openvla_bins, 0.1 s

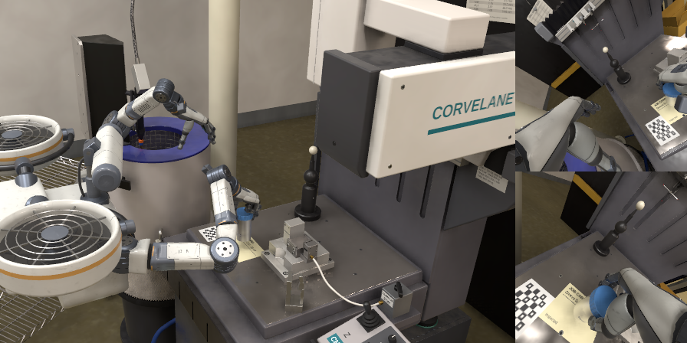R -44 152 1894, -2 88 48, 80 -27 53, 41, tips 15 17 124, 24 73 125, 6 74 125, -10 42 56, -22 42 51. L -204 -95 1942, -4 89 46, -87 19 -45, 96, tips 15 12 123, 21 -106 124, 4 -106 125, -13 -107 122, -28 -104 102. Camera 1118, 4 -89 -46

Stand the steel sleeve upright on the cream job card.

128 133 130 128 128 128 70 128 128 128 128 128 128 128 128 128 128 128 128 128 128 128 128 128 128 128 128 128 255 128 128 128 128 128 128 128 128 128 128 128 128 128 128 128
